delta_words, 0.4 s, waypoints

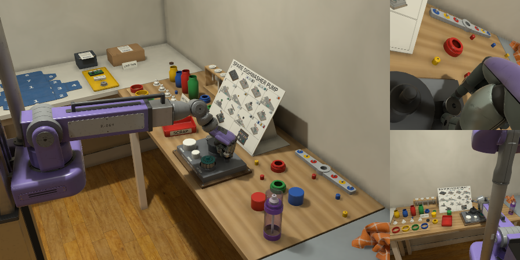R 80 941 1432, -2 100 1, 97 2 -23, 3, tips 15 30 121, 15 65 123, 7 32 72, -8 28 66, -17 31 57. Base. Camera 1856, -2 50 87, 100 5 0

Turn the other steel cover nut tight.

R up 1 tipnear 1 cw 6 open 2t500498500i501501500m500500501r500500501l500499502 B500500500
